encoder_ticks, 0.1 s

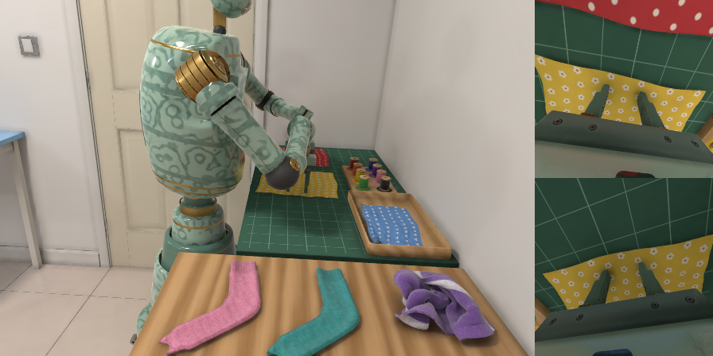R joints 48 4 -75 100 89 -131 44, 336 43 16, 0 0 -100, -100 6 0, 50. L joints 41 53 -62 125 88 -111 5, 345 233 17, 0 1 -100, 100 -6 0, 50. Torso joints 310. Base. Camera 270 -1186 521, -3 93 -36, 100 5 4
2598,2098,1198,3191,3061,553,2546,50,2510,2656,1344,3470,3051,788,2109,50,310,0,0,2048

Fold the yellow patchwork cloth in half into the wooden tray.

2593,2098,1198,3186,3051,559,2538,50,2506,2655,1344,3466,3043,794,2104,50,310,0,0,2048
